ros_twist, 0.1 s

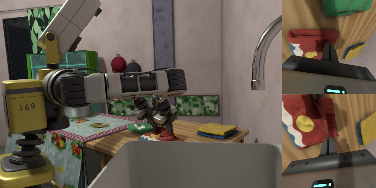R 562 -38 78, 45 21 -87, 89 0 46, 4. L 562 89 78, 45 -17 -88, 89 0 46, 3. Base. Camera -169 -877 400, 56 82 -12, 82 -56 -5

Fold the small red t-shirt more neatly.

right_twist: {linear: {x: 0.001, y: 0.002, z: -0.040}, angular: {x: -0.02, y: -0.02, z: 0.00}}
right_gripper: {position: 0.002}
left_twist: {linear: {x: 0.001, y: -0.001, z: -0.043}, angular: {x: -0.01, y: -0.08, z: 0.00}}
left_gripper: {position: 0.001}
cmd_vel: {linear: {x: 0.000, y: 0.000}, angular: {z: 0.00}}
